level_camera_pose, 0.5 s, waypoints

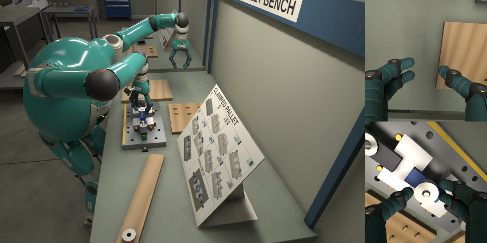R -165 571 929, 0 100 0, -79 0 61, 39, tips 0 -28 146, 12 28 146, -12 27 147. L 2 488 1264, -1 100 0, -98 -1 -18, 36, tips 0 28 146, 12 -26 146, -12 -26 147. Base. Camera 663, 2 56 83, 100 -3 0
R459643482500600500421500561039t500500500i500500500m500500500 L501622566499600500402499482036t500500500i500500500m500500500 B500500500

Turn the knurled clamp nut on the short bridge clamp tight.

R459643482500600500409500458038t500499500 L501622566499600500402499482037
